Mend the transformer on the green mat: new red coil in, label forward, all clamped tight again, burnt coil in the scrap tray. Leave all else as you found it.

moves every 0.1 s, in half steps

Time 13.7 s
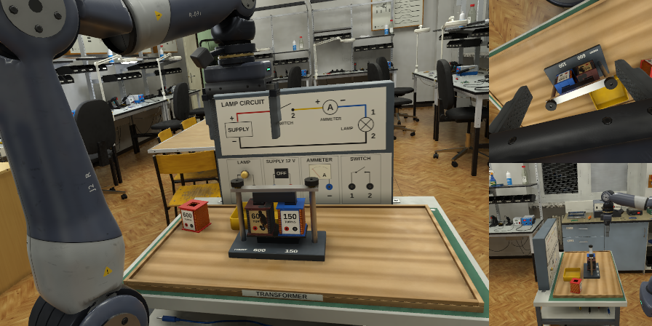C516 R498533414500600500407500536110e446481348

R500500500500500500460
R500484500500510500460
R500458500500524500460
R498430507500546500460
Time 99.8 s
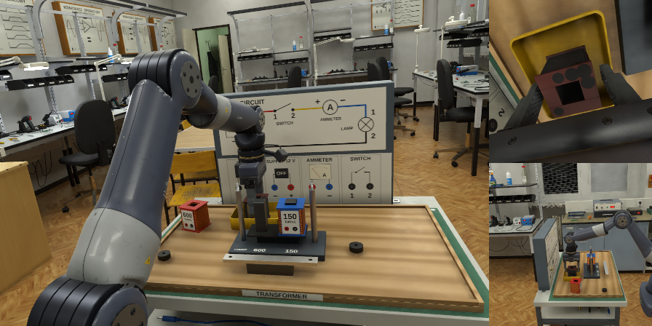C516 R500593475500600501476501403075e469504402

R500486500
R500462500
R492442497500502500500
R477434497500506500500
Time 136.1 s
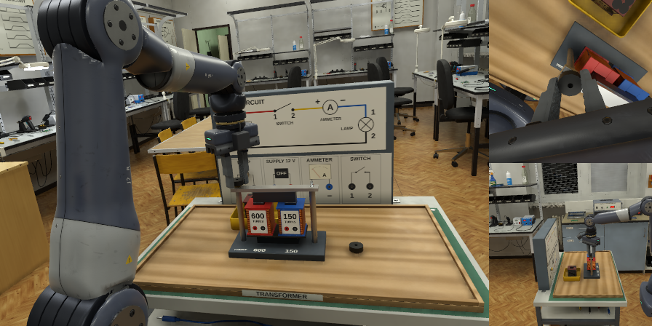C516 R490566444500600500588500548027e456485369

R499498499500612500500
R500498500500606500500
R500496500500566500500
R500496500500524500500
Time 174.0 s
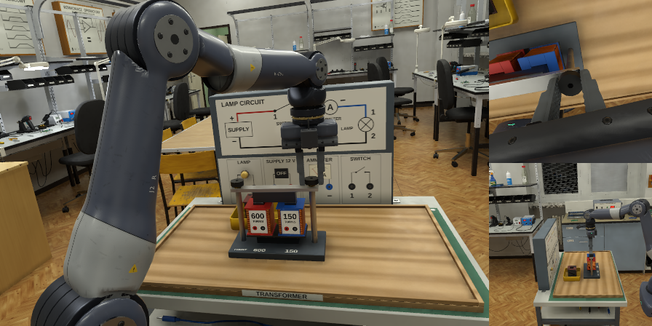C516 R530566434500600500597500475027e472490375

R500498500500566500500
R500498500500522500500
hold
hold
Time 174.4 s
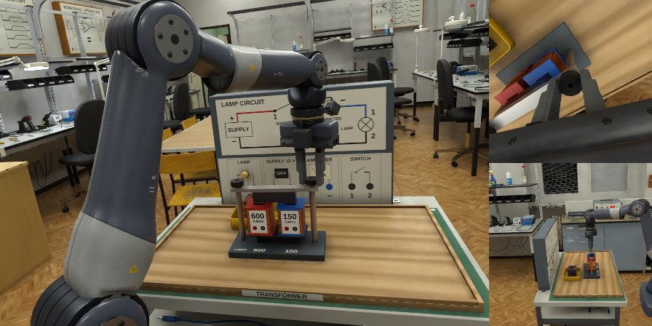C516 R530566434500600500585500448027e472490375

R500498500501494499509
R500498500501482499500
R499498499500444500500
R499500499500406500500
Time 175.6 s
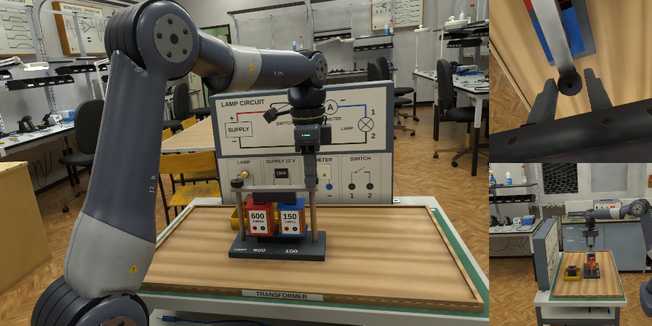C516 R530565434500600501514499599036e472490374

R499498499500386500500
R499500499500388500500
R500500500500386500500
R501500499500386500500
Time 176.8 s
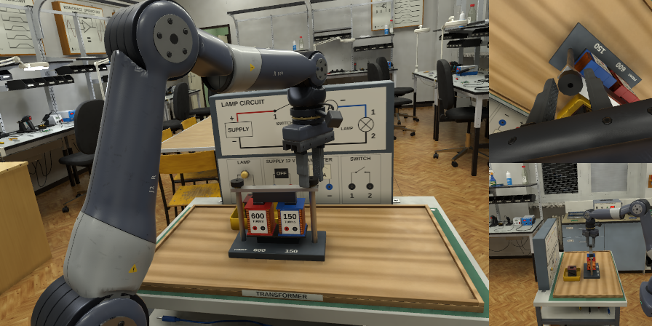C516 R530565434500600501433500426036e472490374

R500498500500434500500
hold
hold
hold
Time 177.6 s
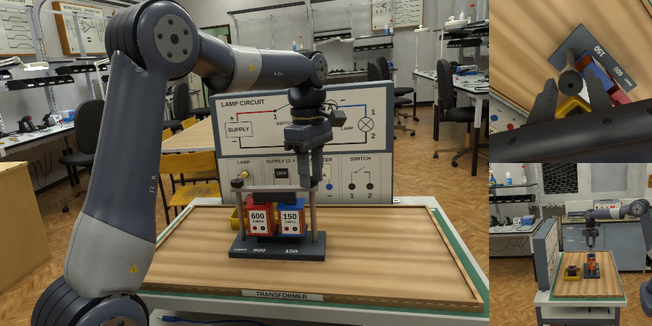C516 R530566434500600500425500434035e472490375

R499498499500610500500
R500500500500612500500
R500500500500612500500
R499500499500612500500
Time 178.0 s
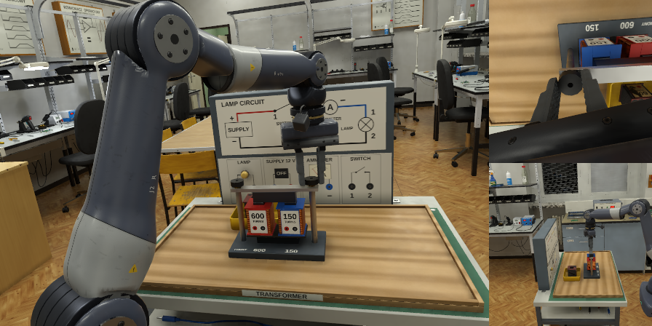C516 R530565434500600500401500511029e472490375

R499500499500612500500
R499500499500614500500
R499500499500612500500
R499500499500612500500
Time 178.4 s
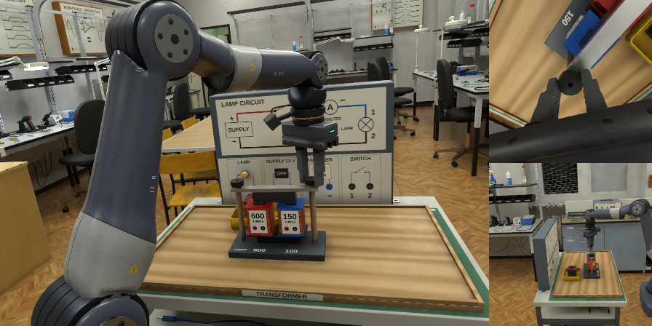C516 R530565434500600501442499581029e472490375

R499500499500614500500
R499500499500614500500
R499500499500614500500
R499500499500614500500
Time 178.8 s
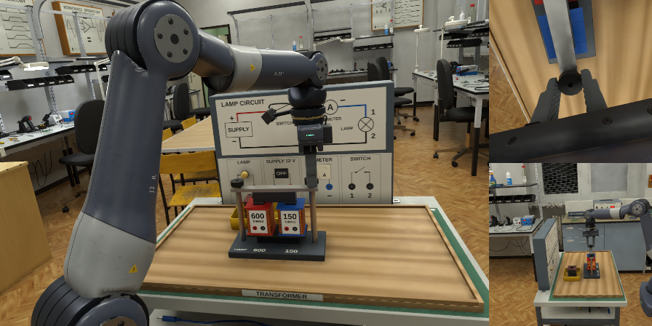C516 R530566434500600501523499597029e472490374

R499500499500614500500
R500500500500612500500
R500500500500614500500
R500500500500614500500
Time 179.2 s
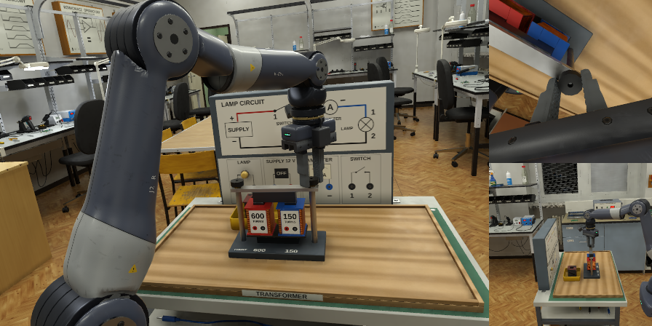C516 R530566434500600501588500547029e472490374

R500500500500614500500
R500500500500612500500
R500500500500612500500
R500500500500606500500
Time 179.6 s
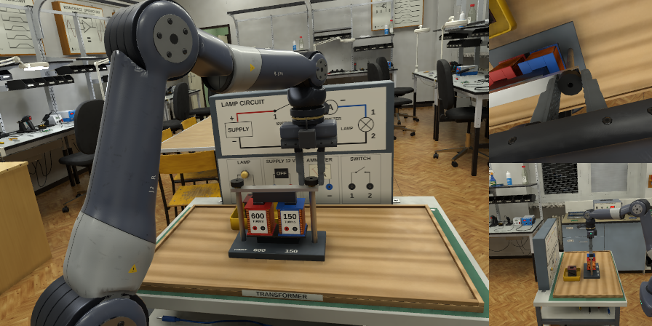C516 R530566434500600501594500465029e472490374

R500500500500566500500
R500500500500522500500
R500500500500504500500
hold
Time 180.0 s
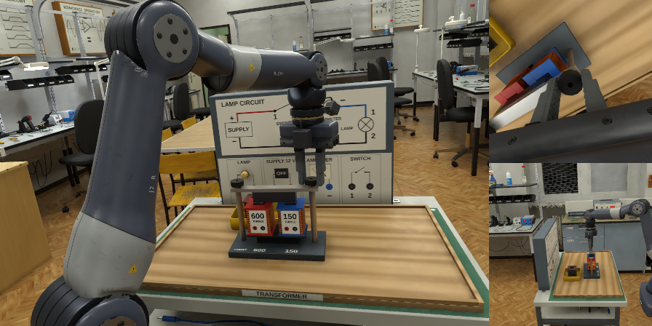C516 R530566434500600501585500448029e472490374

R500500500500500500510
R500500500500494500507
R500500500500482500500
R499498499500446500500
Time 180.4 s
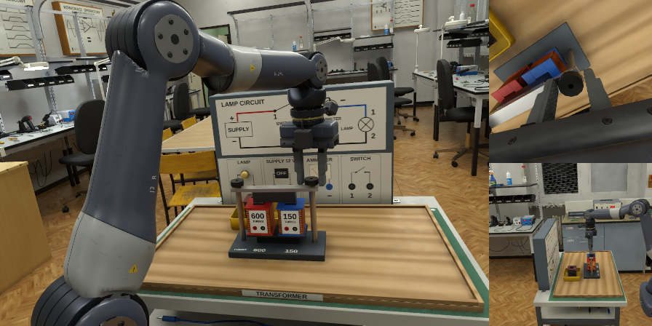C516 R530566435500600500591500458036e472490375

R499498499500408500500
R500498497500390500500
R500500497500388500500
R500500497500388500500
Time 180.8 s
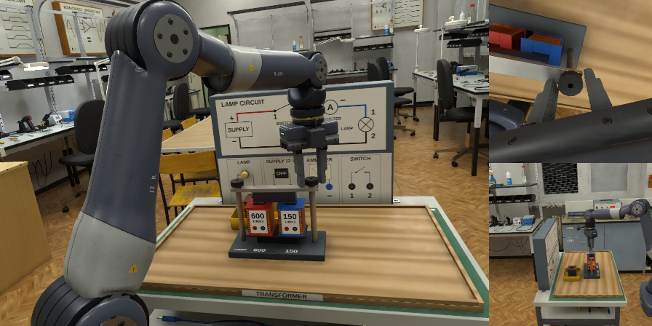C516 R530566434500600500593500536036e472490375

R500498500500388500500
R500498500500388500500
R499500499500386500500
R499500499500388500500
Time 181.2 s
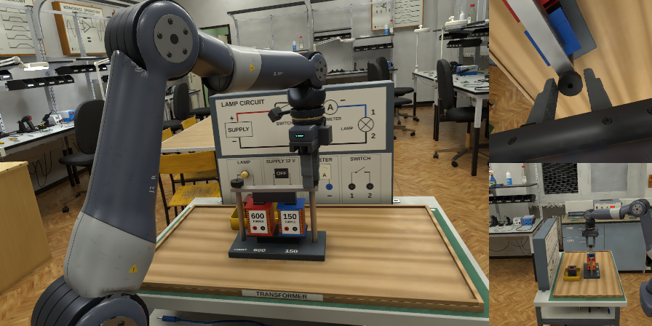C516 R530566434500600500535499594036e472490374

R499498499500388500500
R500498500500388500500
R500500497500388500500
R500500497500388500500
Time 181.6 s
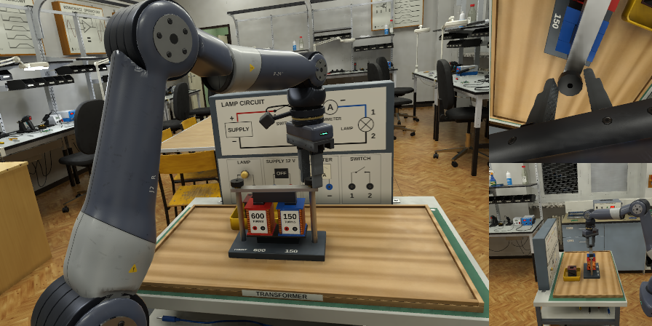C516 R530566434500600501454499589036e472490374

R499498499500388500500
R500498500500388500500
R500500500500388500500
R500500497500388500500
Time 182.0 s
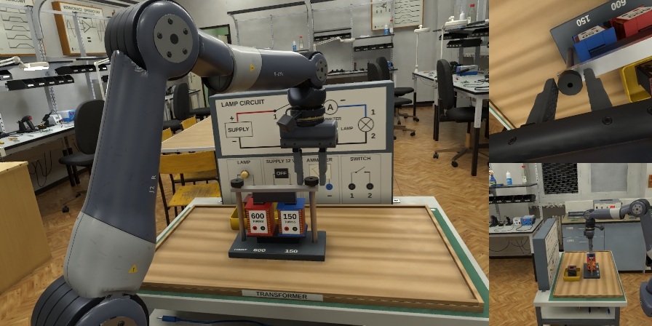C516 R530566434500600501403500524036e472490374

R500500497500388500500
R499498499499388499500
R500498500499388499500
R500498500500388500500
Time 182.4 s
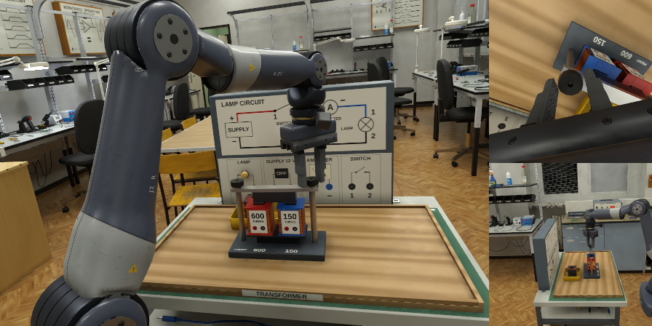C516 R530566434500600500417500444036e472490375

R500500497500388500500
R499500499500388500500
R499498499500394500500
R500498500500434500500
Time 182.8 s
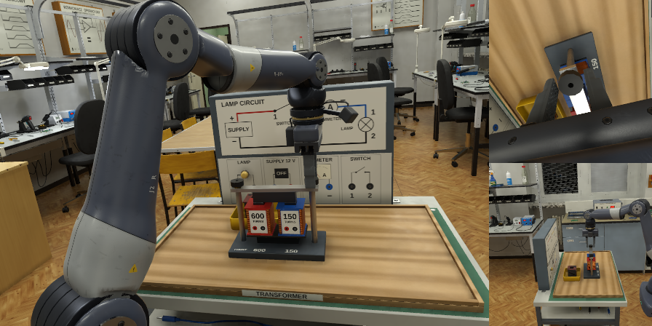C516 R530566434500600500480500402036e472490375

hold
R499500499
hold
R500500497500500500489
R501500499500506500500
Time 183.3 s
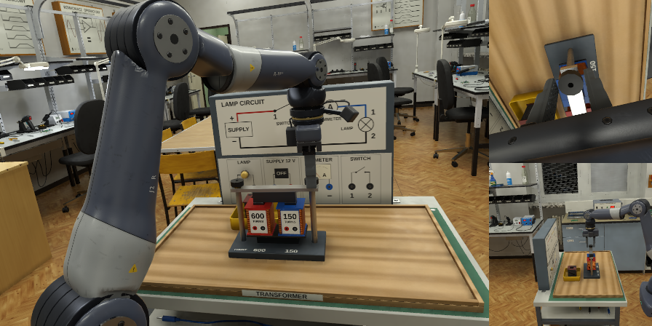C516 R530566434500600500485500401033e472490374

R500498500500518500500
R500498500500554500500
R500498500501592499500
R500498500501610499500
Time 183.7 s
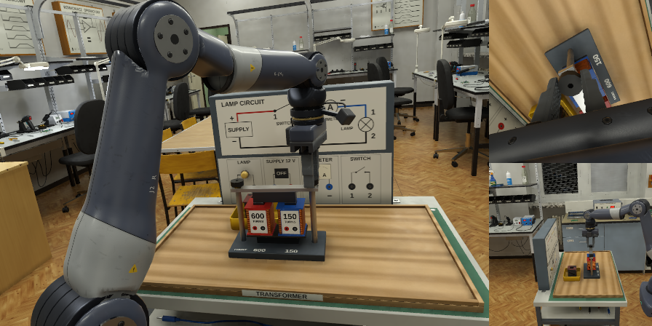C516 R530566434500600501448501415028e472490374

R500498500500612500500
R500498500501612501500
R500498500501612501500
R500498500500614500500
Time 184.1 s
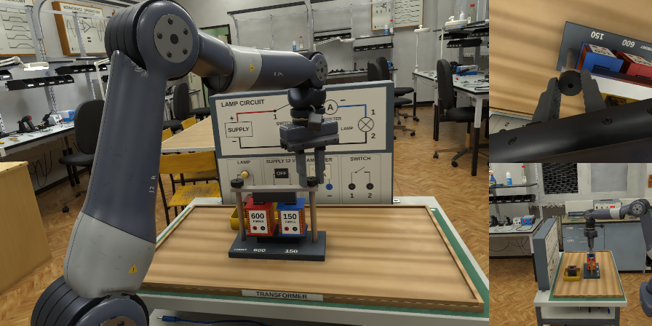C516 R530566434500600501402500482027e472490374

R500498500500612500500
R499498499500612500500
R499498499500612500500
R499500499500612500500
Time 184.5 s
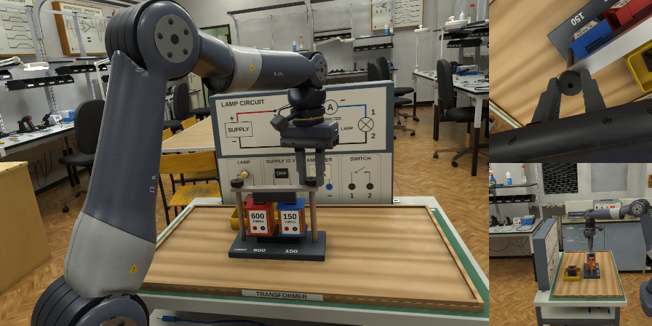C516 R530566434500600500421500561027e472490375

R499500499500614500500
R499500499500614500500
R499500499501612499500
R499500499501612499500
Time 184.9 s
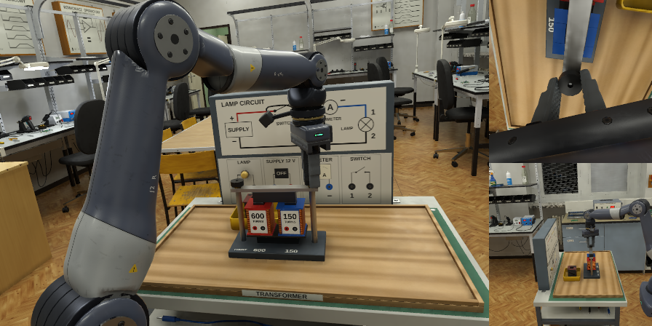C516 R530566434500600500493500600027e472490374

R499500499501614501500
R499500499501614501500
R500500500500612500500
R500500500500612500500
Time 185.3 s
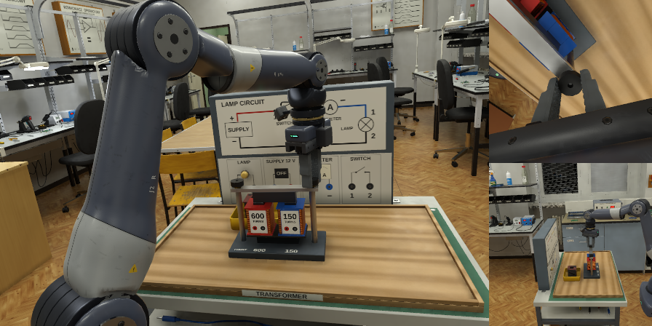C516 R530566434500600500570500571027e472490375

R500500500500612500500
R500500500500612500500
R500500500501612499500
R500500500501614499500
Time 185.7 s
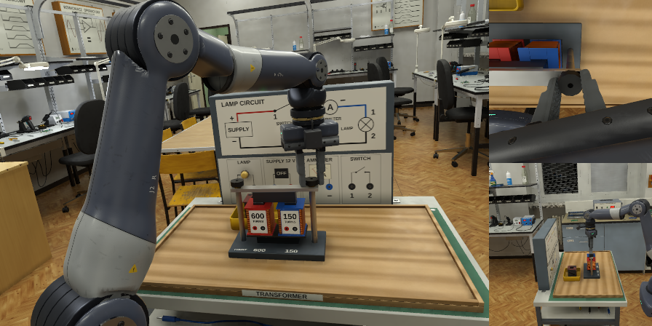C516 R530566434500600500600500495027e472490375

R500500500500604500500
R500500500500564500500
R500500500500524500500
hold
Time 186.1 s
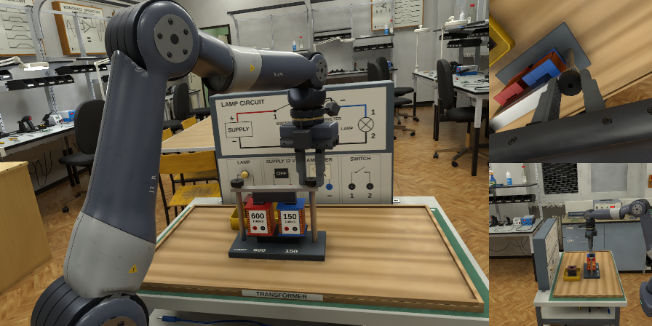C516 R530566434500600500585500448027e472490375

hold
R500500500501494499509
R500500500501482499500
R499498499500446500500
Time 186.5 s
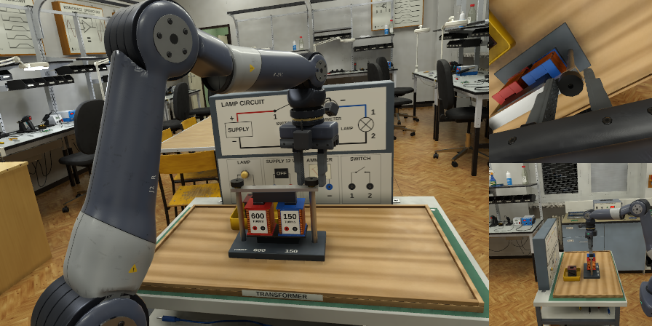C516 R530566434500600501588500453036e472490374

R499498499500408500500
R499498499500390500500
R500500497500388500500
R501500499500388500500
